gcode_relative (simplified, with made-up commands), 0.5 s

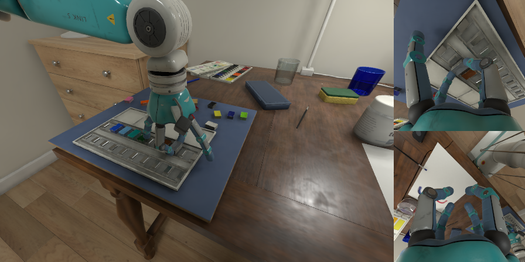R 336 -271 209, 0 1 -100, 0 100 1, 34, tips 0 -24 123, 24 0 123, 0 24 123, -24 0 123. L 365 211 32, 1 -1 -100, -100 -4 -1, 24, tips 0 19 122, 79 0 121, 0 -19 123, -76 0 122. Base. Head 29 37. Camera 153 42 267, 70 39 -60, 48 -87 0

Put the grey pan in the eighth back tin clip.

T2 G91 G1 X0.0 Y-0.6 Z-4.3 A0.0 B0.0 C0.0 S29.3
T2 M100 (thumb) 0.0 10.9 3.8
T2 M100 (middle) 0.0 -15.5 5.3
